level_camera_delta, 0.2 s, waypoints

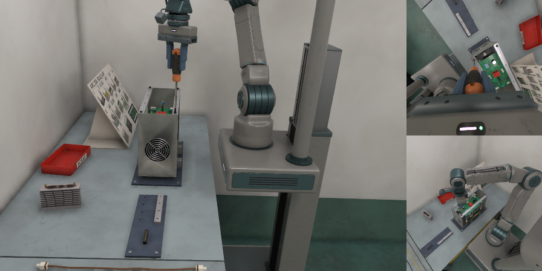R -70 234 1139, -1 100 -1, -91 0 42, 32. Base. Camera 639, 2 38 93, 100 -6 0

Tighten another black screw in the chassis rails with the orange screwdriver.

R499502501501547499490 B500500500
